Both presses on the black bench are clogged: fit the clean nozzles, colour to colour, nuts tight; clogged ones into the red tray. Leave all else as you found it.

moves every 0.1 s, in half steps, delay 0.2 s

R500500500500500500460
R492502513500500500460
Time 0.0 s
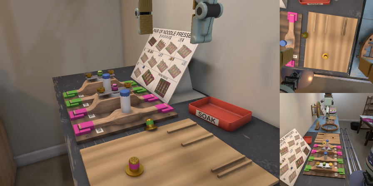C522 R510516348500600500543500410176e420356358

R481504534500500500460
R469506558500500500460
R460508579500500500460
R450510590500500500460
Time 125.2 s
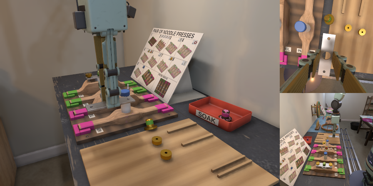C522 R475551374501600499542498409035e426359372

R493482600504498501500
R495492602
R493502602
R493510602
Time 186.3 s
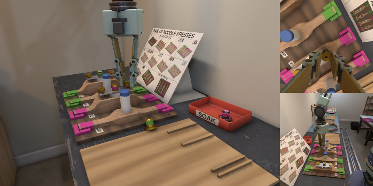C522 R484562425500600500590500457025e436371406

R498504500500580500500
R498504500500580500500
R498504500500578500500
R500504500500578500500
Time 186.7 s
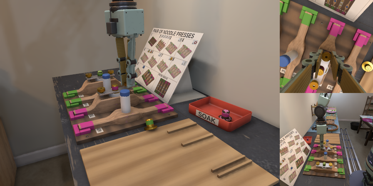C522 R484562425500600500550500413025e436371406

R498504500500580500500
R498504500500580500500
R498504500500580500500
R498504500500580500500
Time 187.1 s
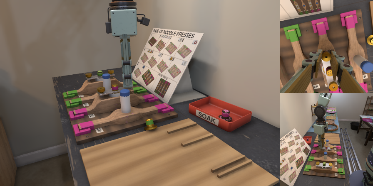C522 R484562425500600500492500400025e436371406

R500504500500578500500
R500504500500578500500
R498502500500580500500
R500502500500578500500
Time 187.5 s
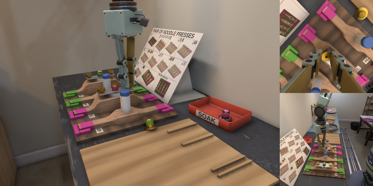C522 R484562425500600500437500422025e436371406

R500502500500578500500
R500502500500578500500
R500502500500580500500
R500502500500582500500
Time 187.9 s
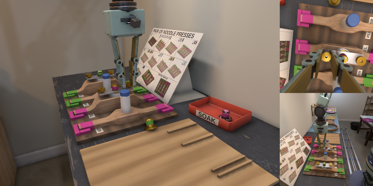C522 R484562425500600500404500472025e436371406

R500502500500580500500
R500502500500578500500
R500502500500574500500
R500502500500566500510
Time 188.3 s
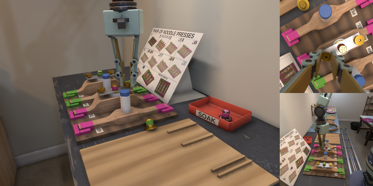C522 R484562425500600500405500532025e436371406

R500502500500544500500
hold
hold
hold
